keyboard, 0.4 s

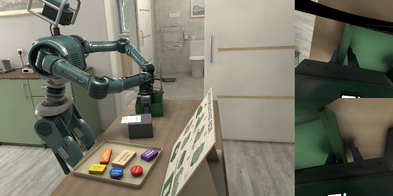R -35 506 1237, -1 100 -1, -2 -1 -100, 41. L -14 502 1453, 0 100 0, -2 0 -100, 24. Base. Camera 522, -2 31 95, 100 6 0

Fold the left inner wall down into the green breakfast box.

R> r3 z3 L> r3 x1
